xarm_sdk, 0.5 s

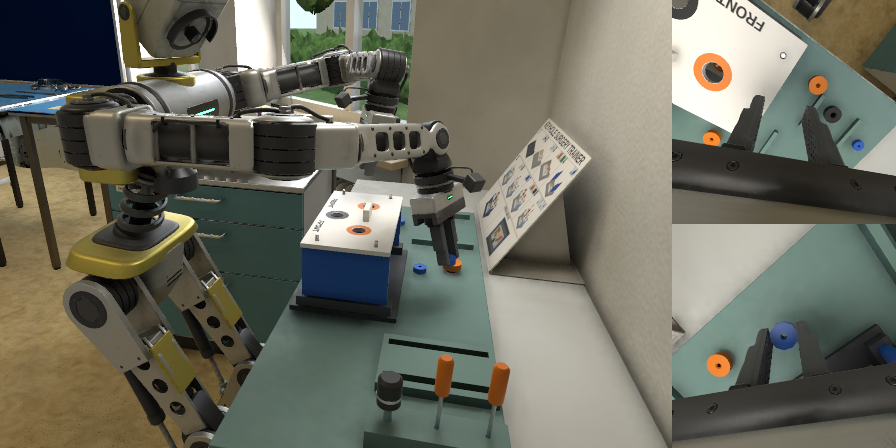R 583 -24 106, 28 -12 -95, -41 -91 -1, 26. L 398 158 204, -14 -6 -99, -38 93 0, 40. Base. Camera 567 -849 496, -21 90 -39, 97 24 2
right.set_servo_cartesian([582.8, -23.5, 106.2, -179.5, -17.4, -24.2])
right.set_gripper_position(203)
left.set_servo_cartesian([398.3, 157.9, 203.6, 179.9, -8.8, -157.9])
left.set_gripper_position(313)
base.move(0.0, 0.0, 0.0)

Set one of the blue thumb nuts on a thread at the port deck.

right.set_servo_cartesian([503.4, -81.6, 186.0, -179.8, -17.0, -13.4])
right.set_gripper_position(0)
left.set_servo_cartesian([398.2, 157.9, 203.7, 179.9, -8.7, -157.9])
